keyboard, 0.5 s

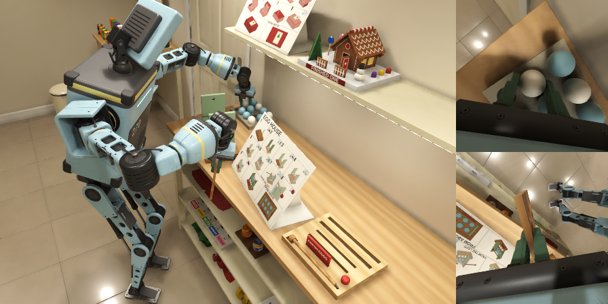R -35 783 992, -12 98 13, -99 -13 7, 9. L 117 950 1824, 10 96 25, 94 -1 -33, 42. Base. Camera 999, 1 58 81, 100 -1 0

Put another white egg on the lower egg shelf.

R> x9 L> d11 r65 s43 i3 e7 j1 x3
